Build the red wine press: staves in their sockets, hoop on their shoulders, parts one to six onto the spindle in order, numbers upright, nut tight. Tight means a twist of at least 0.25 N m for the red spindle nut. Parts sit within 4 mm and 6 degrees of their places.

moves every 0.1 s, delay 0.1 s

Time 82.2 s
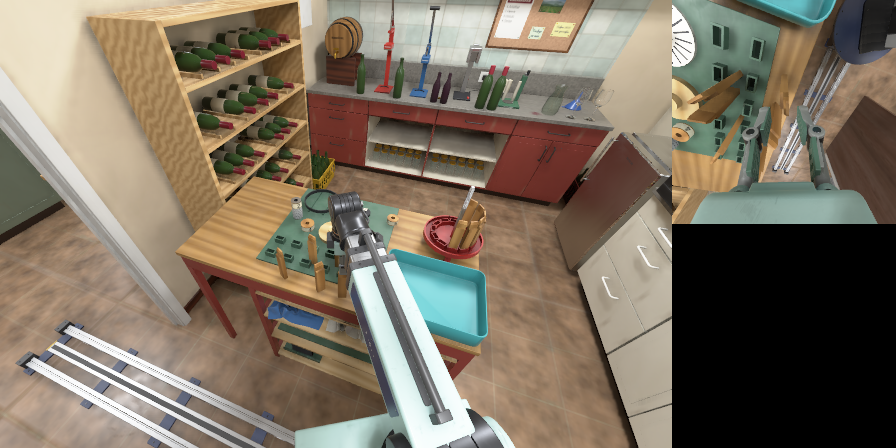C543 R507663375501600501499501400034e513610351

hold
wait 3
R500506500
R499513500
R499526500
R499535500
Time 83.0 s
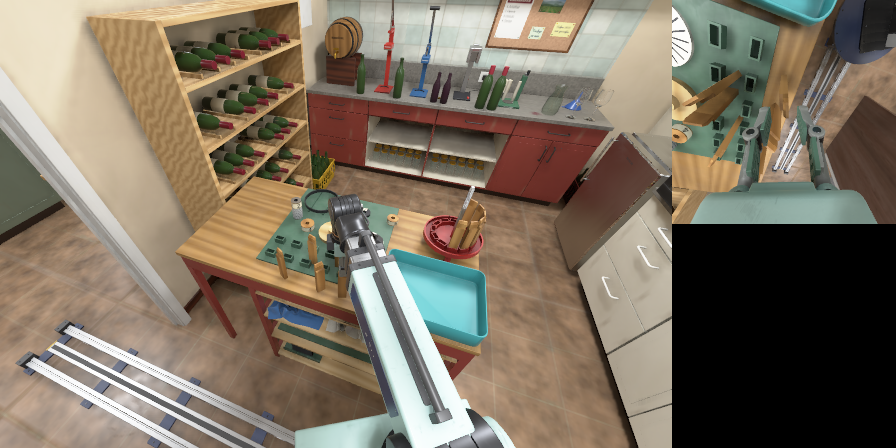C543 R507666375500600501499501400034e513612351

R500539500
R500536500
R500528500
R500521500
R500513500
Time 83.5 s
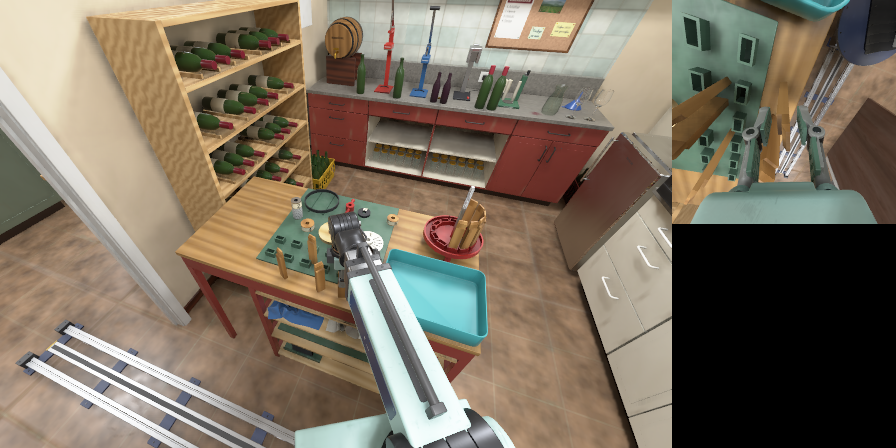C543 R507680375500600501499501400034e513623351

R500509500
hold
hold
hold
R500500500500500500466
hold
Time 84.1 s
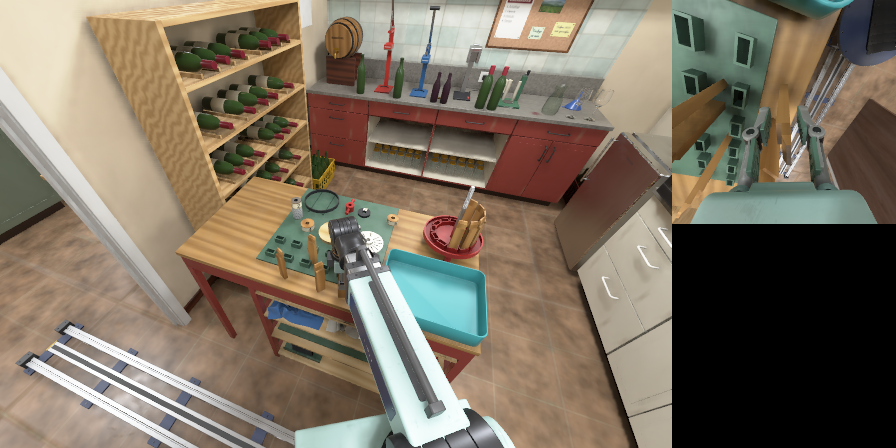C543 R507683375500600501499501400034e513626351

hold
hold
hold
hold
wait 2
R500493500
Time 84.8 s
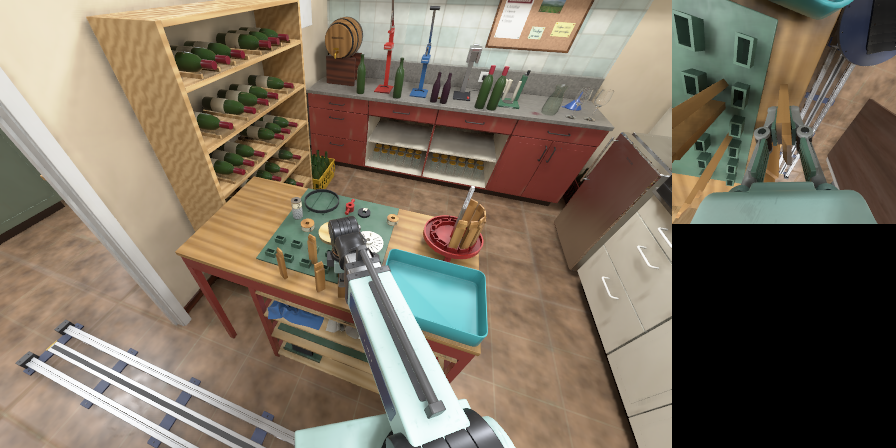C543 R507683375500600501499501400013e513626351

R500483500
R501464501
R504448503500501500500
R514439511
R526439521499503500500
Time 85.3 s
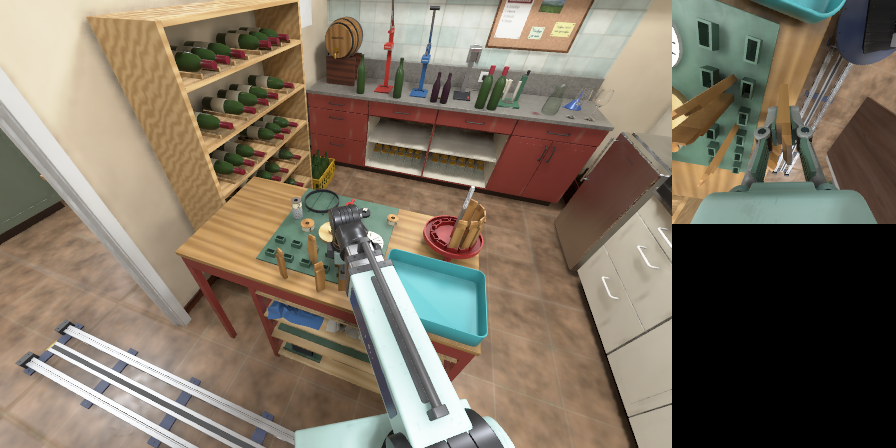C543 R507673375500600501499501400013e514619351

R541452533499504500500
R553467542499505500500
R561482548500505500500
R564490550500506499500
R565494550500506499500
